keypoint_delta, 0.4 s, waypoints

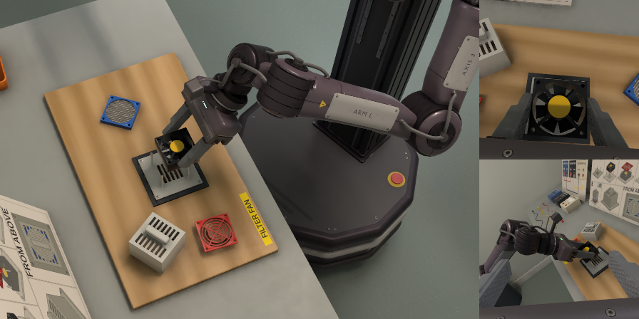R -68 934 998, 21 31 -93, -91 41 -6, 110. L -28 1180 730, -56 78 -26, -42 0 91, 59. Base. Camera 1276, 6 86 51, 100 -7 0

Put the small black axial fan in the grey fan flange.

R500500500499501500499500500 L488509495501500495497500503 B500500500
